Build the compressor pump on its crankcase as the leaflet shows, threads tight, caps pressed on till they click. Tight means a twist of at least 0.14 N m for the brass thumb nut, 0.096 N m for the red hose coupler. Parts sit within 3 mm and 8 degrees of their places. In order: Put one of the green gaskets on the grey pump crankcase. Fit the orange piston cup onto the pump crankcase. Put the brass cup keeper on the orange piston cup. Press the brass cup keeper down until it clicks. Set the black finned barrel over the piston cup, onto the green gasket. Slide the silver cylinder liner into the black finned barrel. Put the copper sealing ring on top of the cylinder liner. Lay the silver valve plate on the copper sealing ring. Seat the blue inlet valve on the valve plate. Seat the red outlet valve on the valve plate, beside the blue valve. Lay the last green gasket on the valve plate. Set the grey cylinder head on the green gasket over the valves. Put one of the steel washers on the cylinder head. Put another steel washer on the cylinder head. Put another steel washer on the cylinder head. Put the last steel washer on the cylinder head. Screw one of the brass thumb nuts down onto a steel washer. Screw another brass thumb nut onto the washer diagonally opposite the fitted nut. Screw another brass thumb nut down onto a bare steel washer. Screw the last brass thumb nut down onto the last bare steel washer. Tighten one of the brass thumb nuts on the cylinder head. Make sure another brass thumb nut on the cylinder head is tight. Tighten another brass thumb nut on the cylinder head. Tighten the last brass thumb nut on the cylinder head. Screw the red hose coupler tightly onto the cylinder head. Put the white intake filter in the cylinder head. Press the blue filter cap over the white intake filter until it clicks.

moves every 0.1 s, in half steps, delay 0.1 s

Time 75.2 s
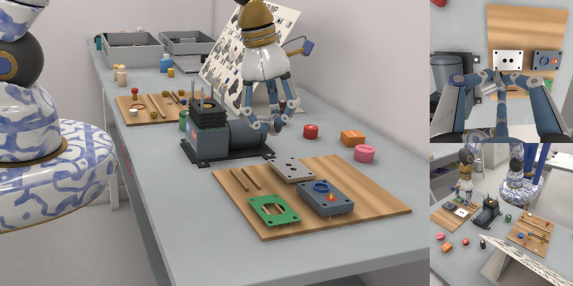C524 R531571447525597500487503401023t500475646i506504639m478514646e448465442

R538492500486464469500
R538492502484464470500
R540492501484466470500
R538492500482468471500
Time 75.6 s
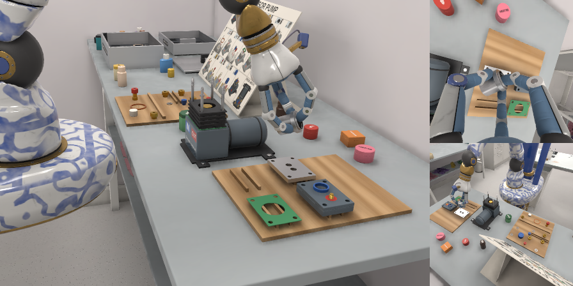C524 R540569447546589502516494401023t500475646i506504639m478514646e447464441

R538496500480468470500
R537502503480470470500t500513495i500499500m512481491
R535506504487474466500
R531510506495476465500e532516494
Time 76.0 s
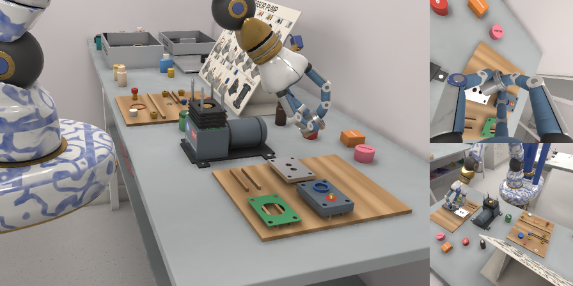C524 R551568448567575504538471412023t500475646i507504639m478513646e450466441

R528514505503478463500
R527520507509480461500
R527524507508480459500
R527526507508482459500
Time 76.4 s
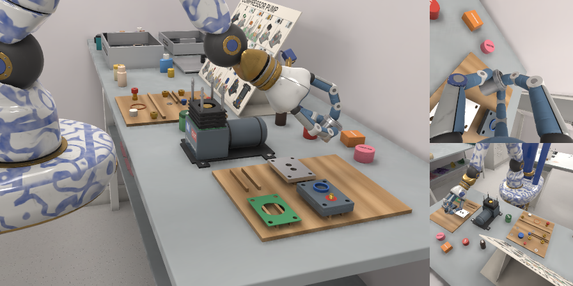C524 R558571450583553518542461418024t500474646i507504640m477512646e460471439

R523528507507486462500
R516528506507488466500
R511530504505492478500
R507536501502496490500
